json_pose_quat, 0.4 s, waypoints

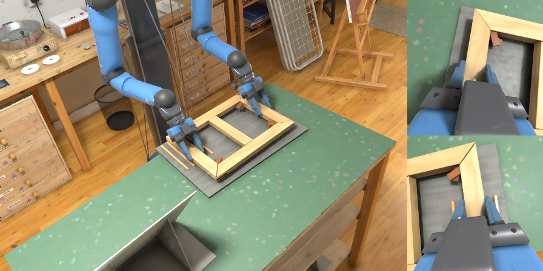R 447 -171 47, 62 3 -79, 5 -100 0, 45. L 430 184 47, 62 3 -79, 5 -100 0, 45. Base. Camera 1367 -678 1028, -65 39 -65, 59 80 -11
{"right": {"position": [0.447, -0.171, 0.047], "rotation": [0.009, -0.945, -0.023, -0.326], "gripper": 0.045}, "left": {"position": [0.430, 0.184, 0.047], "rotation": [0.008, -0.945, -0.025, -0.327], "gripper": 0.045}, "base": [0.000, 0.000, 0.000]}

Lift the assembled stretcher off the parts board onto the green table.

{"right": {"position": [0.446, -0.171, 0.048], "rotation": [0.009, -0.945, -0.023, -0.327], "gripper": 0.035}, "left": {"position": [0.429, 0.184, 0.048], "rotation": [0.008, -0.944, -0.025, -0.328], "gripper": 0.035}, "base": [0.000, -0.012, 0.002]}
